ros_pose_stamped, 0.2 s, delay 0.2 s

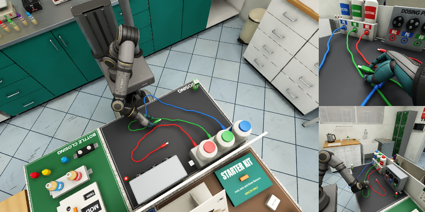R 460 54 18, 0 61 -79, 100 3 2, 14, tips 12 21 104, 13 58 106, 6 36 62. Base. Camera 814 -18 899, -43 14 -89, 43 90 -6
pose: {position: {x: 0.4605, y: 0.0536, z: 0.0181}, orientation: {x: -0.656, y: -0.682, z: -0.232, w: 0.225}}
gripper: {position: 0.0142}
thumb: {thumb_x: 0.0122, thumb_y: 0.0206, thumb_z: 0.1045}
index: {index_x: 0.0131, index_y: 0.0582, index_z: 0.1056}
middle: {middle_x: 0.0055, middle_y: 0.0365, middle_z: 0.0623}
base: {forward: 0.0000, left: 0.0000, turn_left: 0.000}

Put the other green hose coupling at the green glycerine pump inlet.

pose: {position: {x: 0.4571, y: 0.0533, z: 0.0114}, orientation: {x: -0.655, y: -0.683, z: -0.232, w: 0.225}}
gripper: {position: 0.0144}
thumb: {thumb_x: 0.0125, thumb_y: 0.0200, thumb_z: 0.1046}
index: {index_x: 0.0123, index_y: 0.0578, index_z: 0.1046}
middle: {middle_x: 0.0054, middle_y: 0.0364, middle_z: 0.0616}
base: {forward: 0.0000, left: 0.0001, turn_left: 0.000}
